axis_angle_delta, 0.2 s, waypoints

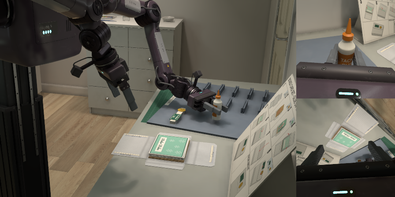R 374 25 204, 18 35 -92, -89 45 0, 110. L 500 438 64, 97 -21 -15, -22 -98 0, 31. Base. Camera 1025 -784 600, -54 77 -36, 82 58 2

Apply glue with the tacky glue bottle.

right position: 0.0 0.0 0.0
left position: 0.1 0.0 -0.7; rotation: -0.92 0.11 0.38 0.1; gripper: 2.1
base: 0.0 0.0 0.0
